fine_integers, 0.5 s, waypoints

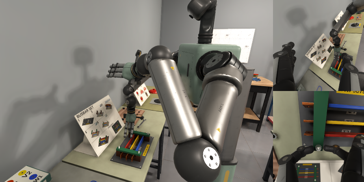R 409 -254 901, 0 6 -100, 22 97 6, 23, tips 0 -21 128, 23 99 132, 0 20 130, -23 95 135. L 434 47 1381, 37 -85 -37, -88 -21 -42, 126, tips 0 76 145, 23 -74 147, 0 -74 147, -23 -74 147. Base. Camera 395 782 1548, -2 -95 -31, -100 2 1
40904,-25416,90086,-3438,-31160,-934,2337,0,-2077,12841,2303,9892,13244,0,2030,13020,-2303,9545,13529,43363,4695,138119,16030,-16900,14824,12610,0,7575,14486,2303,-7407,14654,0,-7407,14653,-2303,-7407,14653,0,0,0

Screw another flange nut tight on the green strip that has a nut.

40831,-25430,90068,12156,-27909,-2583,2332,0,-2049,12854,2303,10253,12910,0,2018,13025,-2303,10227,12908,43338,4668,138121,16024,-16893,14830,12610,0,7576,14485,2303,-7410,14652,0,-7410,14652,-2303,-7410,14652,9,5,1
